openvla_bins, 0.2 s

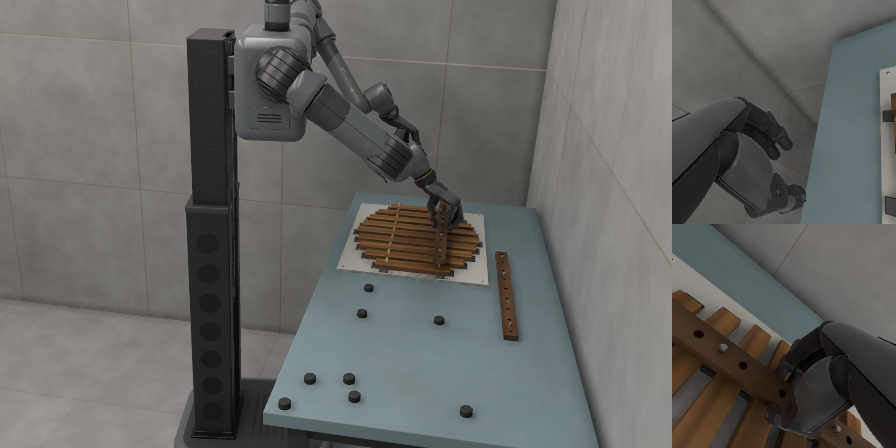R 305 -1 2023, -4 92 38, 98 10 -14, 26, tips 17 25 123, 25 68 124, 6 68 125, -14 43 56. L 221 -226 2296, -5 93 37, -86 15 -48, 40, tips 17 -18 124, 26 -75 124, 6 -75 125, -13 -40 66. Base. Camera 814, 4 -92 -38

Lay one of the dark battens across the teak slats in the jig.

128 131 129 128 126 127 29 128 128 128 128 128 128 128 128 128 128 128 128 128 128 128 128 128 128 105 128 128 128 128 128 128 128 128 128 128 128 128 128 128 128
